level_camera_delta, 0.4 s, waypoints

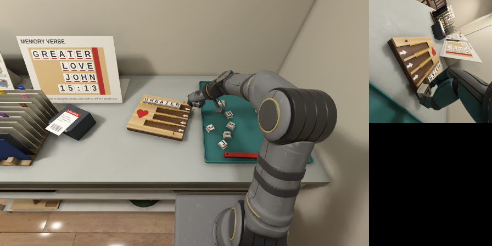R 49 554 518, 6 94 33, -99 0 17, 12, tips 13 21 105, 13 55 105, 6 37 53. Base. Head 0 53. Camera 633, 0 79 61, 100 0 0

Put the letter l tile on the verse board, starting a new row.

R455514484497508501488t501513497i502488496m500501499
